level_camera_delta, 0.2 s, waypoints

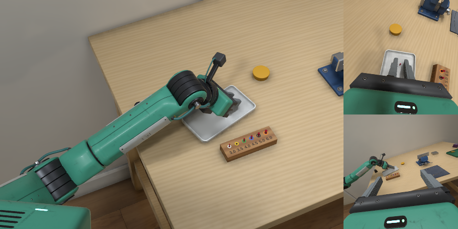R 337 816 429, -25 20 95, 97 7 24, 110. L 110 1030 821, 56 71 42, 60 0 -80, 17. Camera 1062, -4 80 60, 100 5 0

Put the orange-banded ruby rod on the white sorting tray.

R500500500500500500500 L501491499500501500503
